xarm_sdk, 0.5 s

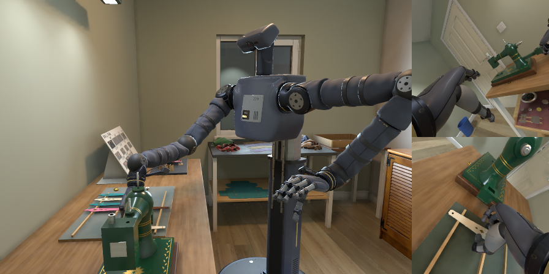R 637 14 23, -1 -2 -100, 50 86 -2, 20, tips 16 22 106, 17 72 108, 7 44 74, -10 40 66, -21 39 59. L 337 379 152, 72 0 -70, -70 0 -72, 96, tips 15 12 123, 21 -106 124, 4 -106 125, -13 -107 122, -28 -104 102. Base. Camera 900 829 459, -54 -83 -16, -83 55 -1
right.set_servo_cartesian([636.6, 13.6, 22.6, -178.9, -0.2, 149.8])
right.set_gripper_position(179)
right.move_thumb(16.4, 22.3, 106.2)
right.move_index(16.9, 71.5, 107.6)
right.move_middle(6.7, 43.5, 74.2)
right.move_ring(-9.6, 40.1, 65.7)
right.move_little(-21.0, 38.7, 59.3)
left.set_servo_cartesian([337.3, 379.3, 152.3, -134.1, -0.3, -89.9])
left.set_gripper_position(850)
left.move_thumb(15.1, 12.0, 123.1)
left.move_index(21.1, -105.7, 124.2)
left.move_middle(4.0, -106.2, 125.3)
left.move_ring(-12.5, -106.9, 121.6)
left.move_little(-28.1, -104.4, 102.2)
base.move(0.0, 0.0, 0.0)

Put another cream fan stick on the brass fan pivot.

right.set_servo_cartesian([636.6, 13.7, 11.9, -179.1, 0.0, 149.5])
right.move_thumb(16.5, 22.4, 106.2)
right.move_middle(6.7, 43.5, 74.3)
right.move_ring(-9.6, 40.1, 65.8)
right.move_little(-20.8, 38.6, 59.2)
